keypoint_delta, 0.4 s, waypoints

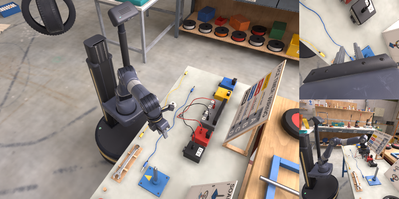R 31 901 581, 26 96 -8, 62 -23 -75, 30. Base. Camera 1059, -3 74 67, 100 4 0

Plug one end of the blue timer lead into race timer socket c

R472531480417494440438504460 B500500500
